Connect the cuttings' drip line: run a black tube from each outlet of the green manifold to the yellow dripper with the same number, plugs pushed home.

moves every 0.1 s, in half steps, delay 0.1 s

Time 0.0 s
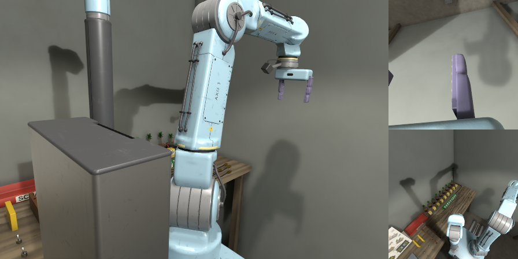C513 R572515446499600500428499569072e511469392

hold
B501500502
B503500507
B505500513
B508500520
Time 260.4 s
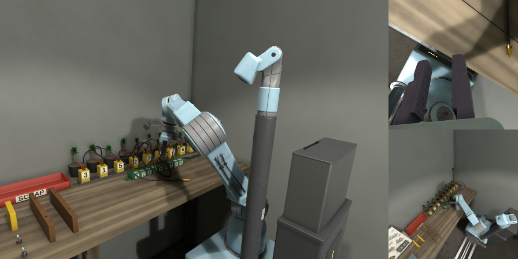C513 R470581483483598499498500600024e510536408

hold
hold
hold
R511512519500500490500
R525528541501498477500
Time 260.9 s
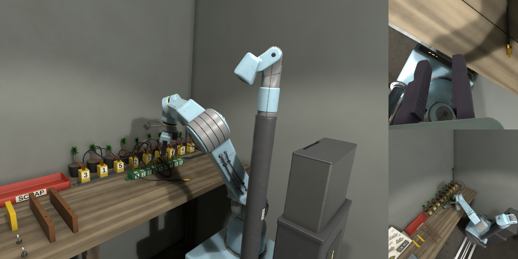C513 R470581484483599500498500600024e509536410

R536540560500496468500
R544544569501496463500
R547548577504496459500
R546552575504496456500
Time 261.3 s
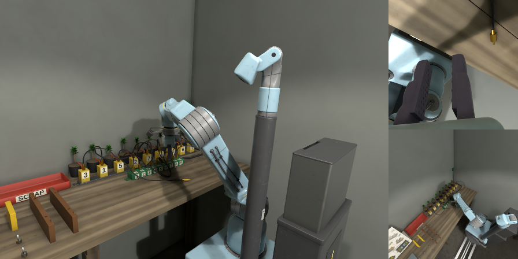C513 R479590498509600501495500600024e499537422

R542558568502496457500
R535566559502496457500
R526578543503496462500
R516582528500496468500
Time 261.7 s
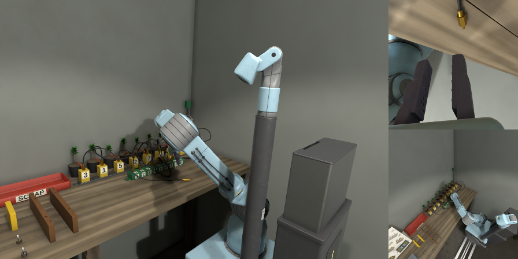C513 R487604512540592504492499600024e483549431

R510570518499498481500
R505552514
R503526505
R501508502
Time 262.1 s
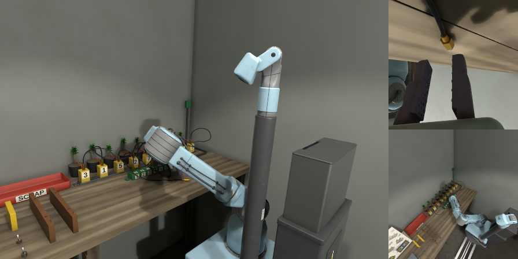C513 R489618516550586504490501600024e476557434

hold
hold
R512510499
R524522500502498499500
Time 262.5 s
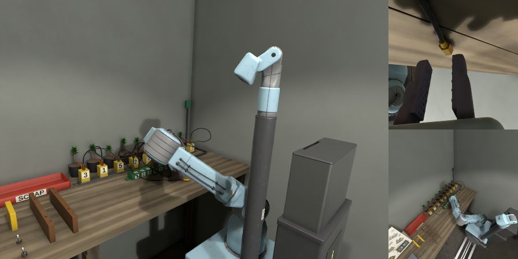C513 R490619516550587504490500600024e475558434

R524524500
R517522500500498500500
R512520499
R506518498
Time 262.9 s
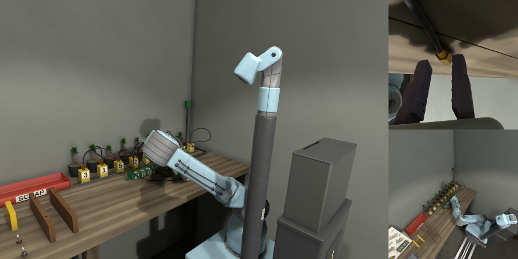C513 R494624516550587506489500599024e474559434

R503510498
hold
R500500500500500500476
hold
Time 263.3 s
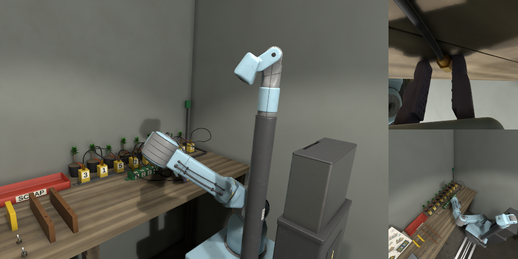C513 R495625516550586506489500599024e474560434

hold
hold
hold
hold
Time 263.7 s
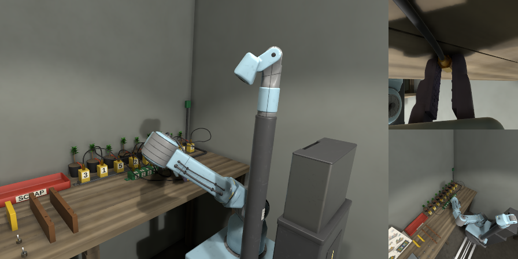C513 R495625516550586506489500599013e474560434

hold
hold
R496472501503500505500
R491444501505502511500
